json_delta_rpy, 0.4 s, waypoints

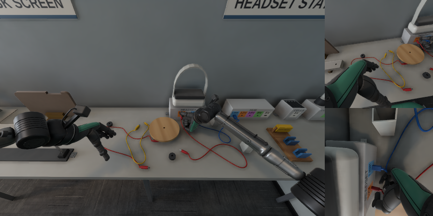R 601 -106 39, 62 69 -38, -6 -44 -89, 13, tips 17 27 106, 17 67 108, 6 43 75, -10 40 66, -22 39 59. L 383 195 126, -12 -49 -87, -96 -18 23, 96, tips 15 12 123, 21 -106 124, 4 -106 125, -13 -107 122, -28 -104 102. Base. Head 0 35. Camera 135 0 521, 75 0 -66, 0 -100 0

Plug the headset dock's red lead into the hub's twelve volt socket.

{"right": {"position": {"x": -82.0, "y": -16.0, "z": 54.2}, "rotation": {"roll": -6.0, "pitch": 0.3, "yaw": 6.4}, "thumb": {"thumb_x": 0.0, "thumb_y": -0.5, "thumb_z": 0.8}, "index": {"index_x": 0.0, "index_y": -0.8, "index_z": 0.0}, "middle": {"middle_x": -0.1, "middle_y": 0.1, "middle_z": 0.2}, "ring": {"ring_x": -0.1, "ring_y": 0.1, "ring_z": -0.3}, "little": {"little_x": 0.2, "little_y": 0.0, "little_z": 0.0}}, "left": {"position": {"x": -0.3, "y": -0.1, "z": 0.3}}}
